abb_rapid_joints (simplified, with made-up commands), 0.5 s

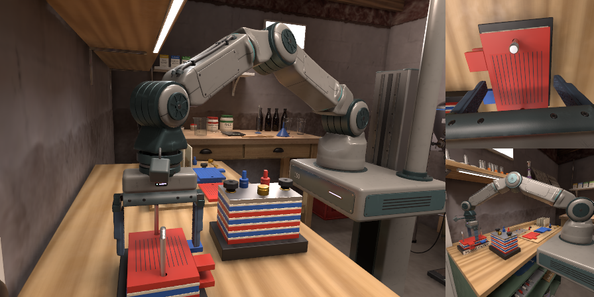R joints -19 60 19 60 -19 62 -53, 652 314 945, 1 0 -100, 100 2 1, 110. Torso joints 590. Base. Camera 680 756 1180, -28 -95 -17, -96 27 4
MoveAbsJ [-18.9,60.1,19.2,60.2,-19.1,62.2,-53.3], v10, fine, tool0;
g_MoveTo 110.0;
Set_torso [590.4];
Set_base [0.0,0.0,0.0];

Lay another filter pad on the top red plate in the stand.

MoveAbsJ [-7.9,52.7,19.9,71.6,-18.5,58.3,-61.0], v300, fine, tool0;
Set_base [0.2,0.0,0.0];
